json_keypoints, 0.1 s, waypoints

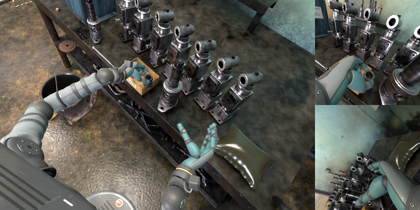R 488 -37 277, 62 78 4, 78 -61 -17, 96, tips 15 -12 123, 21 106 124, 4 106 125, -13 107 122, -28 104 102. L 586 291 129, 53 -54 -65, -71 -70 0, 18, tips 15 -26 124, 15 -73 125, 6 -45 63, -10 -43 55, -22 -42 51. Camera 188 -86 817, 41 30 -86, 71 -69 10
{"right": {"points": [413.9, -131.3, 271.7, 443.1, -2.1, 286.8, 533.3, -72.3, 267.4], "thumb": [14.9, -12.0, 123.1], "index": [21.1, 105.6, 124.2], "middle": [3.9, 106.3, 125.3], "ring": [-12.6, 106.7, 121.6], "little": [-28.2, 104.3, 102.2]}, "left": {"points": [522.9, 355.9, 207.9, 572.9, 277.8, 129.4, 600.0, 304.5, 129.4], "thumb": [15.0, -25.9, 124.3], "index": [14.7, -72.8, 125.2], "middle": [6.1, -45.0, 62.9], "ring": [-10.4, -43.3, 55.4], "little": [-22.1, -42.0, 50.6]}}

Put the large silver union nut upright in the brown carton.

{"right": {"points": [413.6, -131.6, 271.5, 442.8, -2.4, 286.7, 533.1, -72.6, 267.3]}, "left": {"points": [557.4, 397.7, 208.5, 613.5, 326.2, 129.4, 629.1, 341.7, 129.4], "thumb": [17.6, -43.0, 119.9], "index": [16.3, -56.6, 122.2], "middle": [6.1, -44.4, 62.8], "ring": [-10.6, -43.6, 55.2], "little": [-21.5, -41.0, 51.3]}}
